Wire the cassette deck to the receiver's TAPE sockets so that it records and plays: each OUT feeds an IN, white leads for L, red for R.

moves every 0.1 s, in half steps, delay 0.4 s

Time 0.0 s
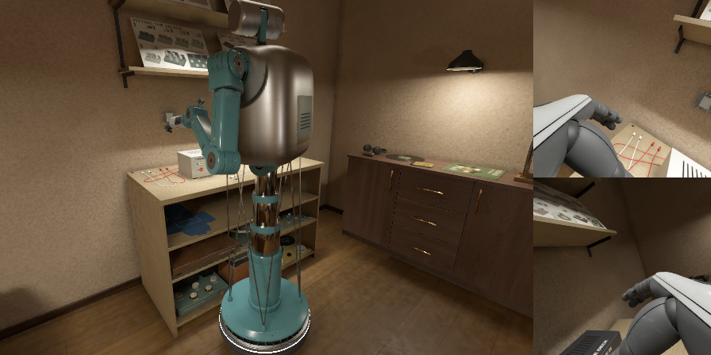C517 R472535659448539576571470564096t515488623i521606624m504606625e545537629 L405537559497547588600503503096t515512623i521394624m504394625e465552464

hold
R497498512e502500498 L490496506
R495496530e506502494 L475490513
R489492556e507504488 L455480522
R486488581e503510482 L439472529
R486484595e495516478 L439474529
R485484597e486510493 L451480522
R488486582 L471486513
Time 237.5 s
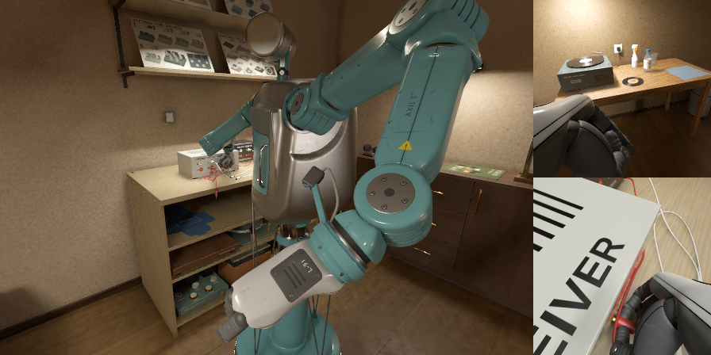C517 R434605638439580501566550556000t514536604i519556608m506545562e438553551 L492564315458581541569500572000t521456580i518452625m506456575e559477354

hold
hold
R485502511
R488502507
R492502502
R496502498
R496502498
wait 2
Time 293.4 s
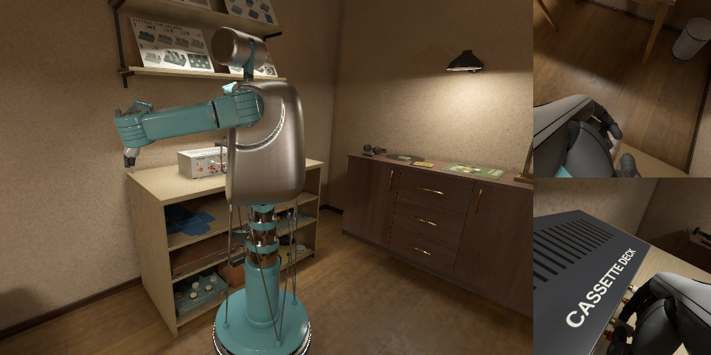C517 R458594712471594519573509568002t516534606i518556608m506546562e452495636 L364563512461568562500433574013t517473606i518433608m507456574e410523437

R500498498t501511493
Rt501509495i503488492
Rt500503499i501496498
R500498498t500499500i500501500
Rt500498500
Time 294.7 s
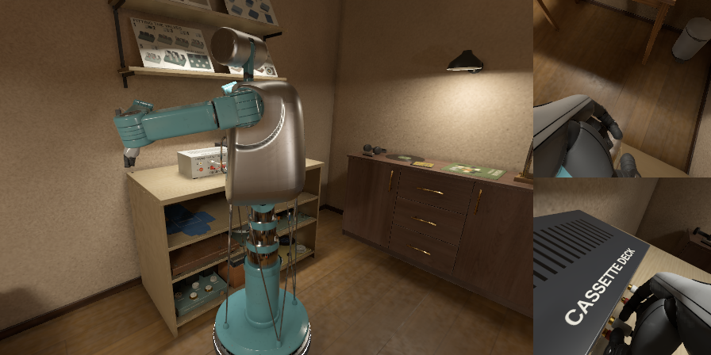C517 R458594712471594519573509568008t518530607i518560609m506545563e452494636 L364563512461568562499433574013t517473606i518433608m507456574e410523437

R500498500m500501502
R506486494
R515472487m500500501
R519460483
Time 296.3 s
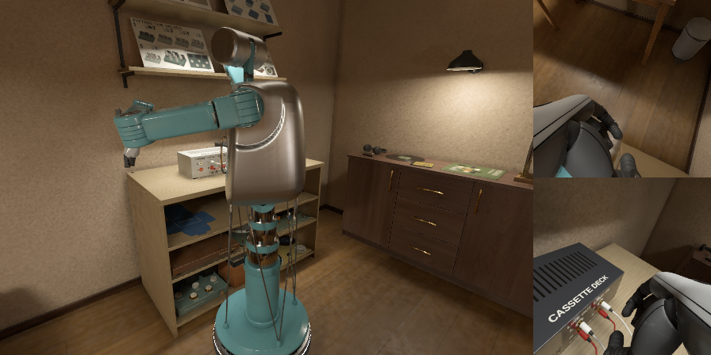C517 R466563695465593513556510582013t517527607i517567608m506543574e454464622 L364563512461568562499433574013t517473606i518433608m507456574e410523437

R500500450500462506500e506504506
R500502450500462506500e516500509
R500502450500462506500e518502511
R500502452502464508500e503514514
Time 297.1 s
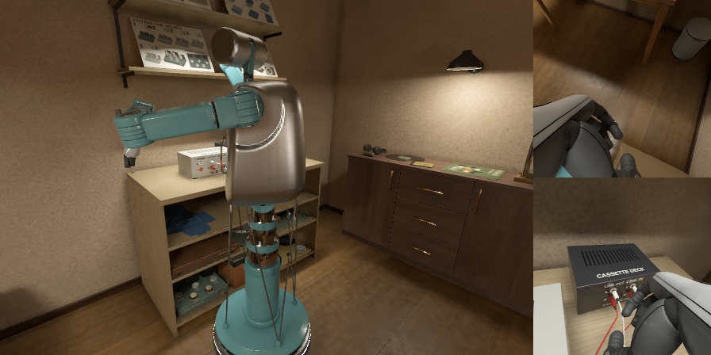C517 R465563675456589493506511599013t517527607i517567608m506543574e454465623 L364563512461568562500433574013t517473606i518433608m507456574e410523437

R500502452502462506500
R498502452500462506500
R498500452500462506500
R498500450500462506500
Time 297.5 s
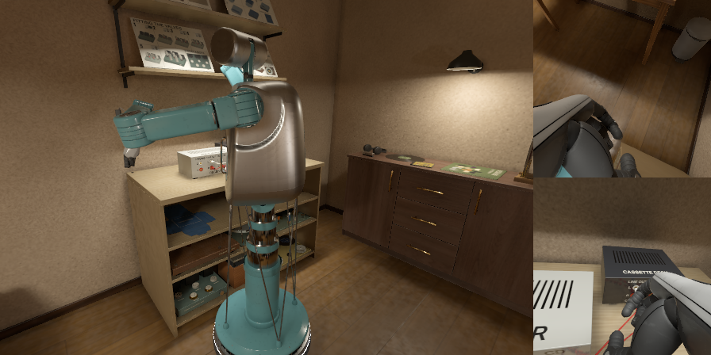C517 R465562664455587481478509597013t517527607i517567608m506543574e455467625 L364563512461568562499433574013t517473606i518433608m507456574e410523437

R498500450500464506500
R498500452502464506500
R498502452502462506500
R498508450500462506500
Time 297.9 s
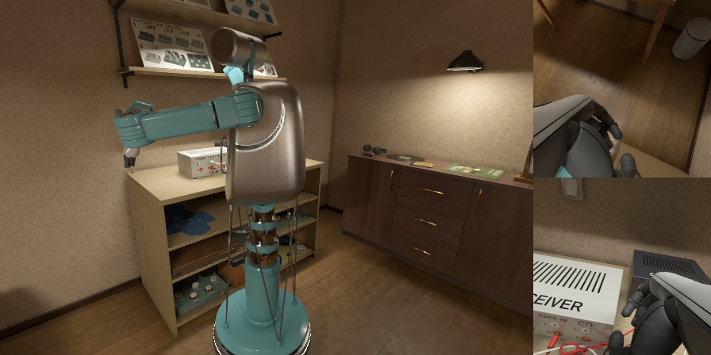C517 R465563651459586469448507585013t517527607i517567608m506543574e458469628 L364563512461568562499433574013t517473606i518433608m507456574e410523437

R498518452500464506500
R498544462500472504500
R499568476500480504500
R501580488500490502500
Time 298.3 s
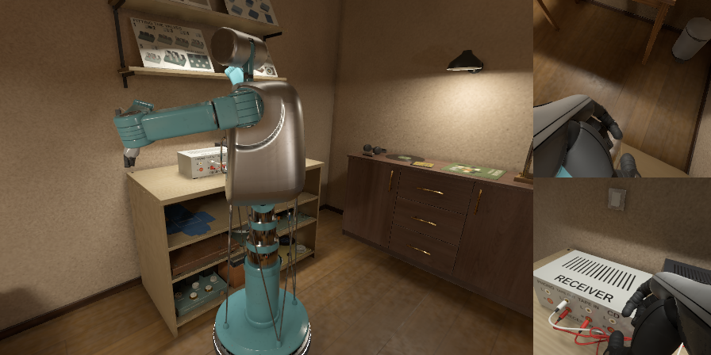C517 R465563642465585461429503571013t517527607i517567608m506543574e459470629 L364563512461568562499433574013t517473606i518433608m507456574e410523437

R500580496
R500564500
R500546500e505540516
R500524500e494526508
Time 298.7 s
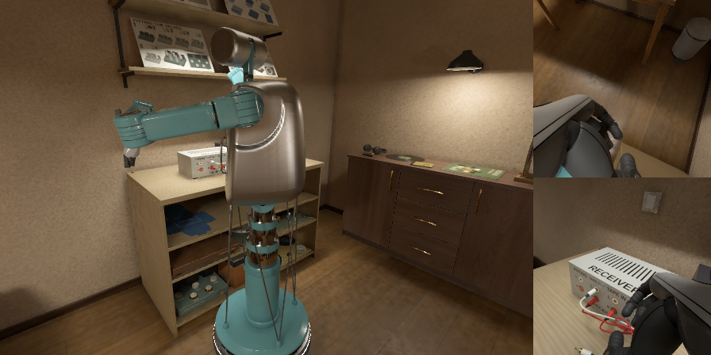C517 R465571633471584454416500554013t517527607i517567608m506543574e463476634 L364563512461568562499433574013t517473606i518433608m507456574e410523437

hold
hold
hold
R492510492
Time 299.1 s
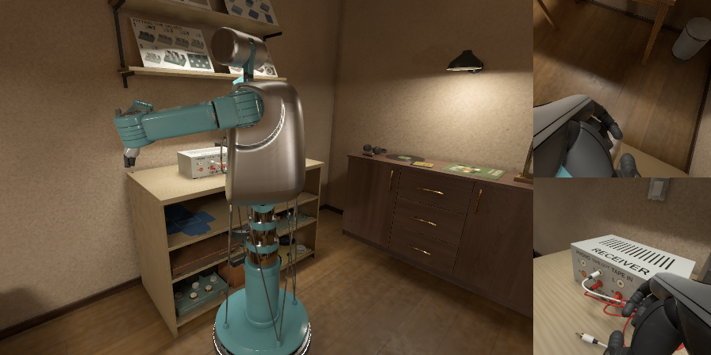C517 R465586633471584453415500553013t517527607i517567608m506543574e467488640 L364563512461568562500433574013t517473606i518433608m507456574e410523437

R485524483500498500500
R479536475
R475544469
R472548467
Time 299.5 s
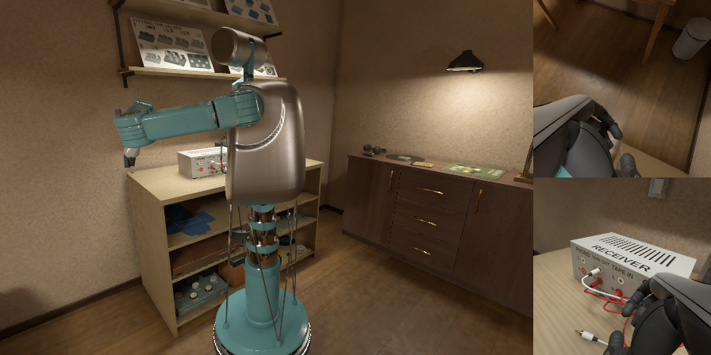C517 R465587633471584454415500553013t517527607i517567608m506543574e467488640 L364563512461568562499433574013t517473606i518433608m507456574e410523437

R472548467500498500500
R471546469
R471546475
R475544487502500498500
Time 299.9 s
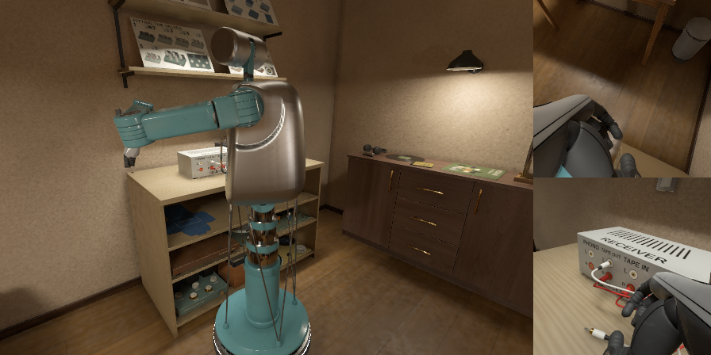C517 R459596626471584453415500552013t517527607i517567608m506543574e470493642 L364563512461568562499433574013t517473606i518433608m507456574e410523437

R478538499
R482532505
R484530507
R490526506
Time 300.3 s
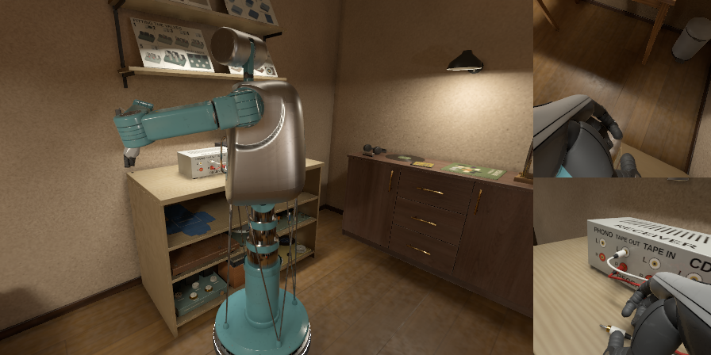C517 R454605621472584453414500552013t517527607i517567608m506543574e474499644 L364563512461568562499433574013t517473606i518433608m507456574e410523437

R496522504
R498520502
R500520500
hold
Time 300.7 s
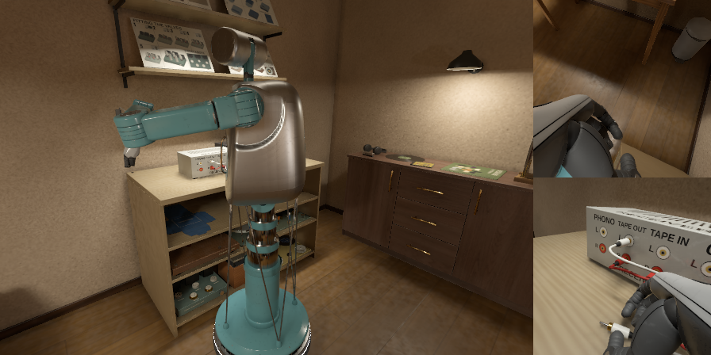C517 R450612622472584454414500552013t517527607i518566608m506543574e478504645 L364563512461568562500433574013t517473606i518433608m507456574e410523437

hold
Ri499500500m500500501
Rt500505500i500495500
R500504500
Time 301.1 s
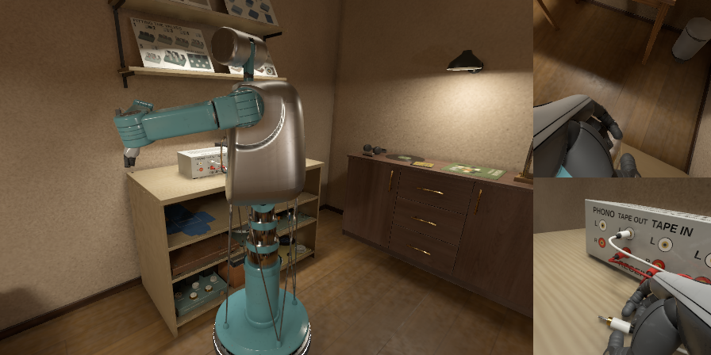C517 R450615622471584454415499552013t517527607i518567608m506543574e480508645 L364563512461568562500433574013t517473606i518433608m507456574e410523437

Ri501495500
Ri501495500
Ri501495500
Rt500501500i500494500
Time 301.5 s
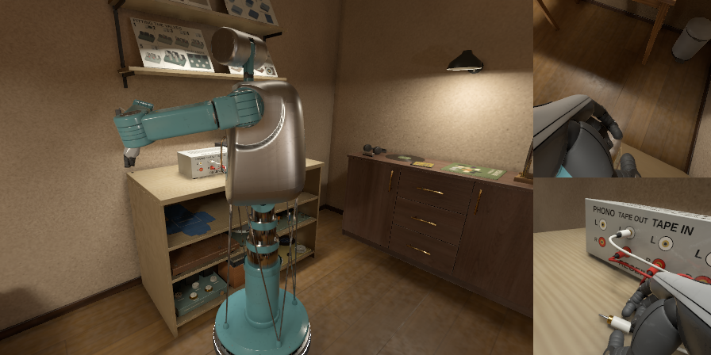C517 R450616622471584454415499552009t517530607i517565608m506543574e480508645 L364563512461568562499433574013t517473606i518433608m507456574e410523437

Rt500502500i500494500
R500502498t500503500i500494500
Rt500501499i501497498
Rt501508495i502491494m500500497
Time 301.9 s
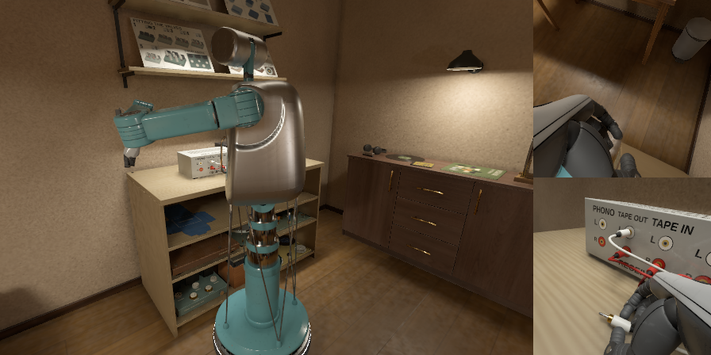C517 R450616622472584454415499552004t518533607i518560608m506543574e480508645 L364563512461568562499433574013t517473606i518433608m507456574e410523437

Rt502515491i503485490
Rt502517491i503484490m500500497
Rt502514493i503486492m500500497
Rt501510496i501490495m500500497
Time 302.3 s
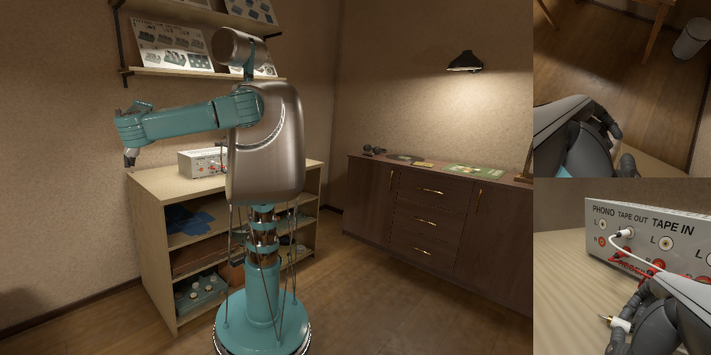C517 R450616622472584454415500552002t518533606i519557608m506543574e480508645 L364563512461568562499433574013t517473606i518433608m507456574e410523437

Rm500500497
Rt501507497i502492497m500500497
R500502500t501509496i502490495m500500497
Rt501511495i502489494m500500497
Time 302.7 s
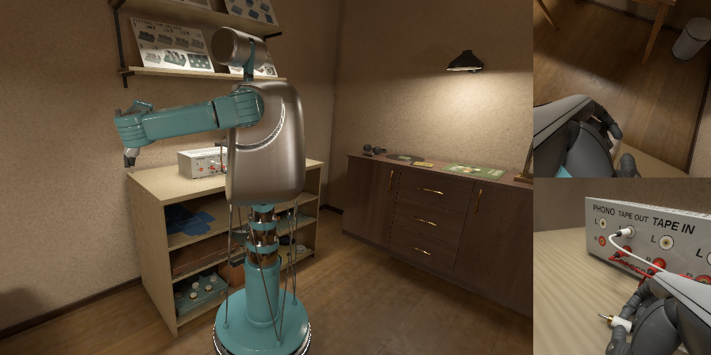C517 R450616622472584454415500552000t518535606i519556607m506544570e480508645 L364563512461568562500433574013t517473606i518433608m507456574e410523437

Rt501513493i502487492m500500497
Rt502515492i503486491m500500497
Rt502516491i503485490m500501498
Rt502517491i503484490m500501498
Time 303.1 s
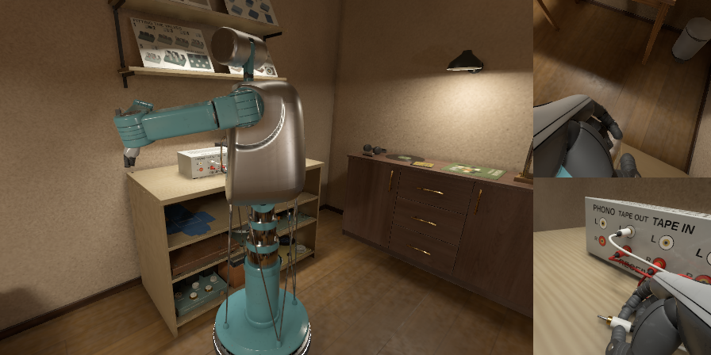C517 R450616622472584454414500552001t518534606i519556608m507544567e480508645 L364563512461568562500433574013t517473606i518433608m507456574e410523437

hold
Ri503484490
hold
R504492496
R508480490
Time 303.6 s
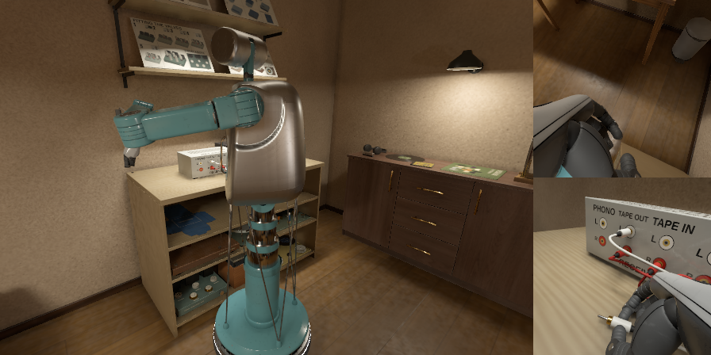C517 R450616622472584454414500552001t517535606i519556608m507545563e480508645 L364563512461568562499433574013t517473606i518433608m507456574e410523437

R511470486t502513493i503487492
R513464487498502500500t501509496i502491495m500501499
R514454495496508500500t501508496
R514446503492514500500
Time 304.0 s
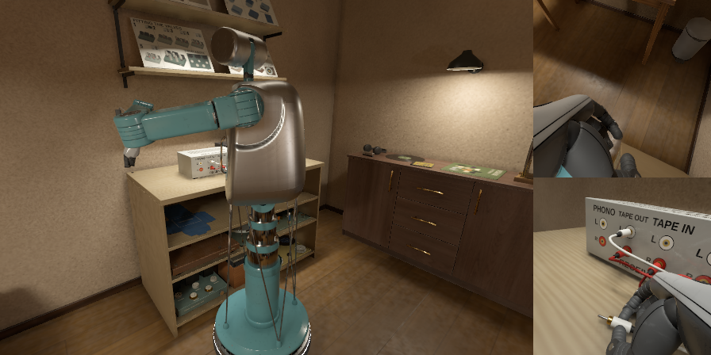C517 R451615621472584454414500552001t517535606i519556608m507545563e479507645 L364563512461568562499433574013t517473606i518433608m507456574e410523437

R516438511490520498500t501509496m500500501
R515430517488524497500t502511495i502489494
R515428519486526497500t502513494i502488493
R515430517486526497500t502514492i500487491
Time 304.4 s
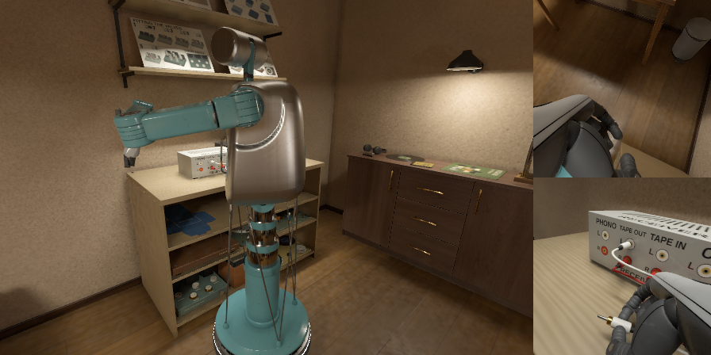C517 R453607620471584454416501554002t517534607i519556608m507545562e476501644 L364563512461568562499433574013t517473606i518433608m507456574e410523437

R513444513490520498500t503516491i497487491
R508460510492514500500t504517490i503485490
R504480506496508500500t503516491i502486491
R502494502t503512494i501489494m500500499
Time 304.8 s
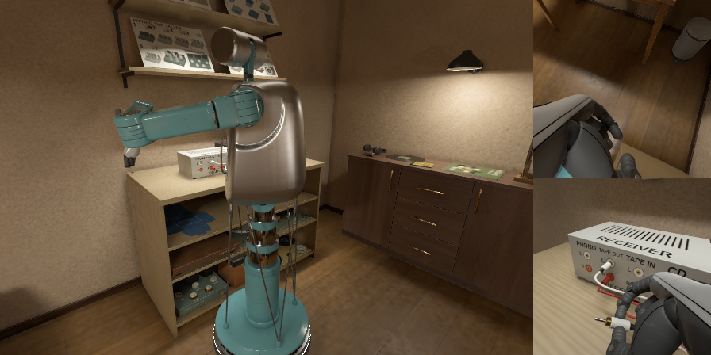C517 R456593623465581452426507567001t516534607i524555608m507545563e468490641 L364563512461568562499433574013t517473606i518433608m507456574e410523437

Rt502508496i501493496
R500500500
Ri499492496
Rm500500501
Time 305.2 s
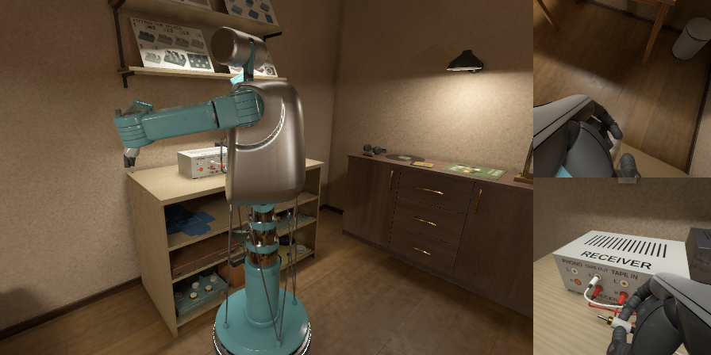C517 R458583625460578452435512575001t517534607i519555608m507545563e464483638 L364563512461568562499433574013t517473606i518433608m507456574e410523437

hold
B501502500
B506512500
B513526500
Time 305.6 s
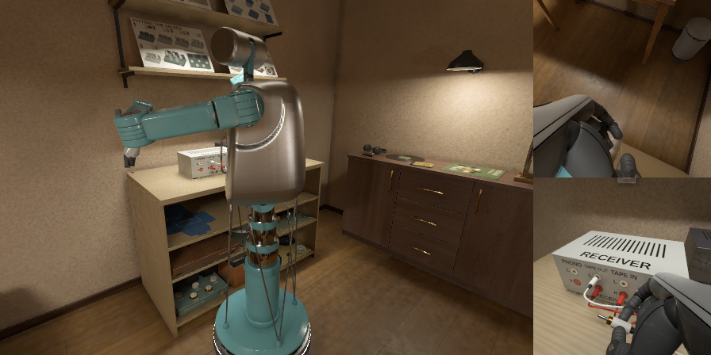C517 R458583625460578452435512575002t517534607i519556608m507545562e464483638 L364563512461568562499433574013t517473606i518433608m507456574e410523437

B518538500
B520544500
B519542500
B516533500
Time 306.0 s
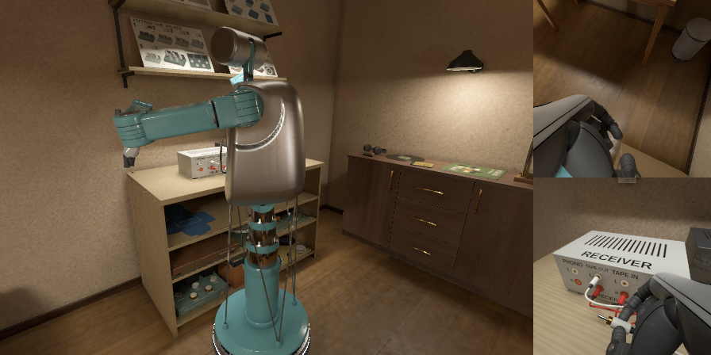C517 R457584624460578452434512574002t517534607i518556609m507545563e463483636 L364563511461569561500433574013t517473606i518433608m507456574e409523435

B509519500
hold
hold
hold
